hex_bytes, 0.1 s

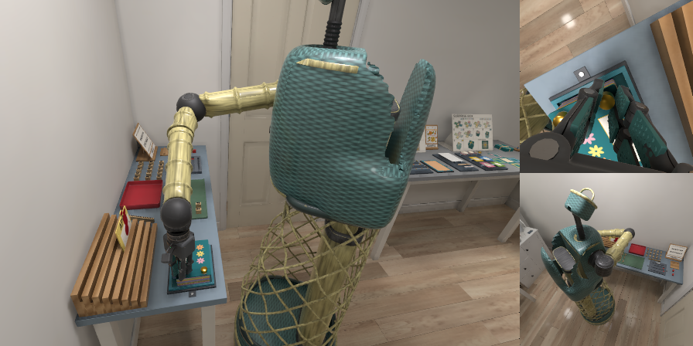R -193 718 594, 0 100 0, -87 0 50, 18. Base. Camera 1596, 4 50 87, 100 -8 0

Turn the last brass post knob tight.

8008008007FF800950FFC800800800
